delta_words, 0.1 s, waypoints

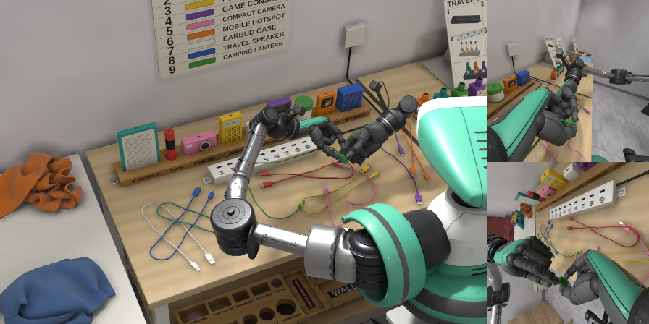R 271 1163 1298, -52 0 -86, -57 74 34, 4, tips 16 33 124, 16 59 126, 7 45 63, -10 43 56, -22 42 51. L 250 1133 1293, 68 64 -35, -52 8 -85, 11, tips 15 -28 124, 16 -65 126, 6 -44 74, -10 -40 66, -21 -39 60. Base. Camera 1324, 0 67 74, 100 -1 0

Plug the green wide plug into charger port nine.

R left 1 close 4t501511496i502488496r500499500l501500500 L right 2 down 13 away 2 tipnear 1 tipleft 1 close 1t500500500i500500500m500500499l500500499 B500500500
